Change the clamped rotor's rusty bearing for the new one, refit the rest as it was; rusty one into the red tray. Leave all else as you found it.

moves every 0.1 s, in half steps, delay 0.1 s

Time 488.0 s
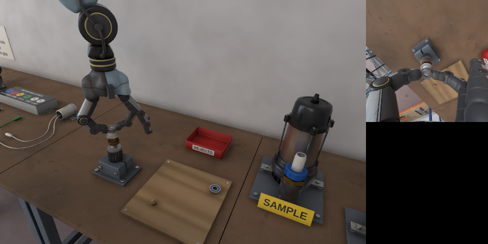C529 R449587393500600500580500560020t500476657i530608670m500520660r470595676e392421365

R497500500500400500500
R499500499500400500500e524494478
R499500499500398503500
R497500500500398503500
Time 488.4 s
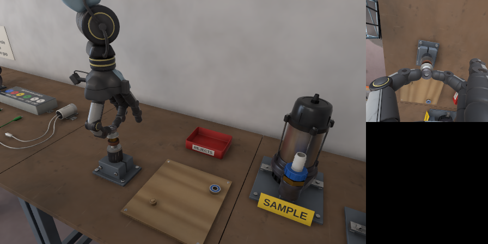C529 R449587393500600500517500599020t500476657i530608670m500520660r470595676e398420360

R499500499500400500500
R499500499500402500500
R499500499500402500500e518498478
R499500499501402501500
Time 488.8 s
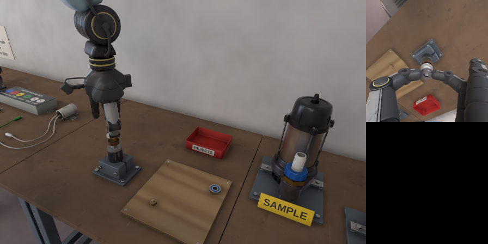C529 R449587393500600499444500583020t500476657i530608670m500520660r470594676e403419354

R499500499501404501500
R499500499500404500500
R499500499500404500500
R499500499500404500500e517498483
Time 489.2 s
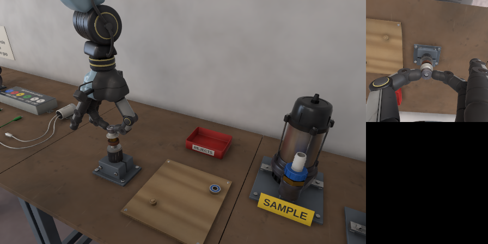C529 R449586393500600500403500524020t500476658i530608670m500520660r470594676e407419349

R500500497501408501500
R499500499501414501500m500486492
R500500497500426500500
R499500499500446500500
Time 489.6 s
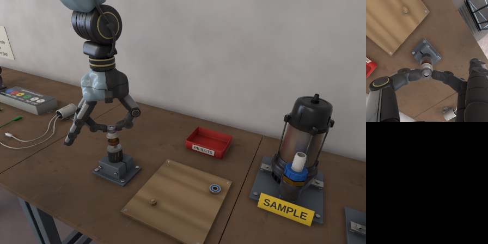C529 R449587393500600500409500458020t500476658i530608670m500520659r470594676e411419346

R499500499500468500500
hold
R499500499500498500500
hold
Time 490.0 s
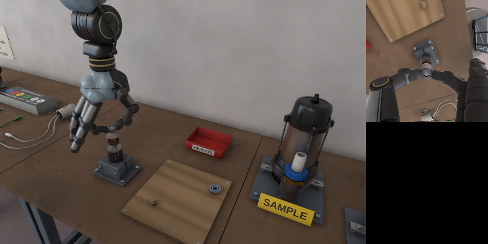C529 R449587393500600500420500439020t500476658i530608670m500519659r470594676e412419345

hold
Rt500505498m500491496
R499500499500504500500t500501500m500498500e508500491
Rt500499500m500501500e511500488
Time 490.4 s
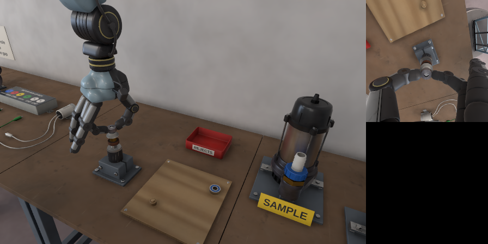C529 R449586393500600500420500440021t500475658i530608670m500520660r470594676e413419344

R501500499501504501500
R500500500501504501500t500500499m500501499
R500500500500510500500t500499500
R500500500500530500500t500496500m500504500
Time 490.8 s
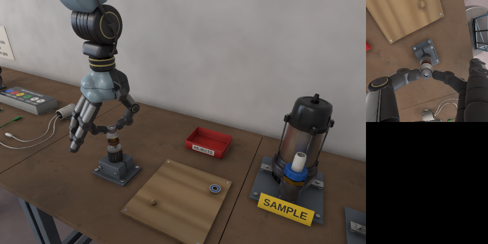C529 R449586392500600500418500443025t500474658i530608670m500522659r470594676e414419343

R500500500500554500500t500495500m500504500
R500500500500576500500
R499500501499590499500t500499500i500507495m500502500r500514493
R499500501499594499500t500501500i500512491r500517491
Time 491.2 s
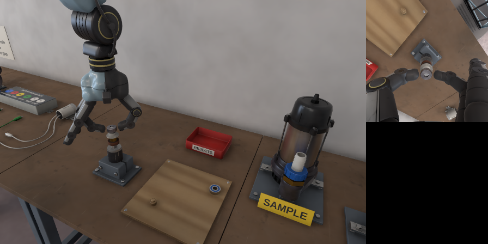C529 R449587393500600500400500493033t500469657i530609669m500525660r470598675e411419346

R501500501500596500500i500512491r500517490
R501500501500596500500i500509492r500516489
R500500500500598500500r500513490
R499500501500600500500i500505496r500509493
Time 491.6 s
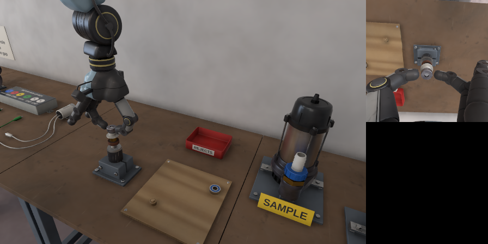C529 R449587393500600500421500562032t500471657i530619662m500526660r470621661e406419351

R500498500500600500500
R503500500499600499500r500504496
R501500501499600499500i500505496r500503497
R500500500500598500500r500503497
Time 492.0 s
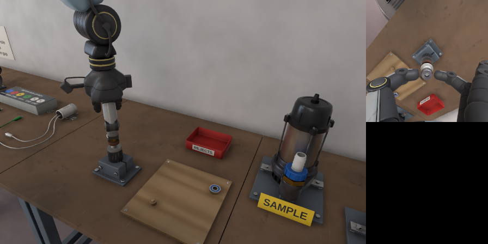C529 R449587393500600500486500599032t500471657i530623659m500526660r470622660e402419355

R500498500500598500500i500502498r500504496e474504525
R501498499500600500500
R500500500500600500500
R501500499500600500500r500503497
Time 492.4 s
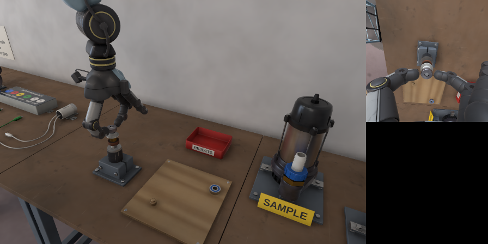C529 R449586393500600500558500582032t500471657i530625657m500526660r470622660e396420360

R501500499500600500500
R500500500499600499500
R500500500499598499500e467510535
R500500500500598500500r500503497
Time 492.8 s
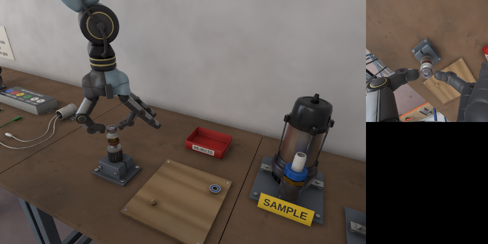C529 R449586393500600500598500519032t500471657i530625657m500526660r470621660e390421366

R499500499500600500500
R500500497500600500500
R499500499499598499500r500503497
R500500500499598499500e458520540
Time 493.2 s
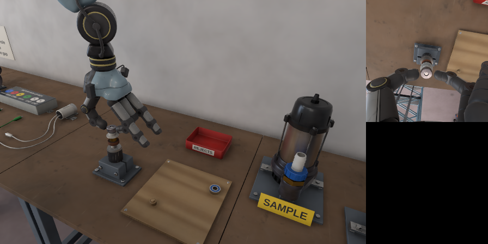C529 R449586393500600500585500447032t500471657i530625657m500526660r470620661e384424373

R500500500499600499500r500503497
R500500500500600500500r500503497
R499500499500600500500r500503497
R499500499499598499500r500503497
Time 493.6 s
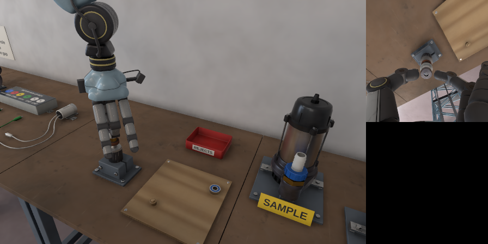C529 R449586393499600500524500403032t500471657i530625657m500526660r470617663e375429382

R499500501499596499500
R499502501499596499500
R500502500500596500500e457540550
R500500500501594499500
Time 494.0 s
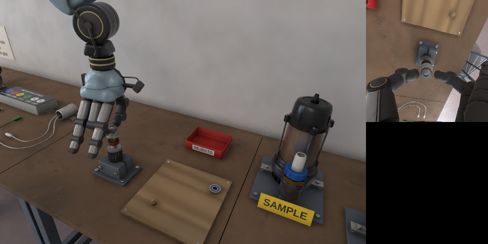C529 R449586393500600500453500412032t500471657i530625657m500526660r470616665e366437392

R500500500499588499500
R499500499499582499500
R500500500500564500500e467544540
R500500500500542500500
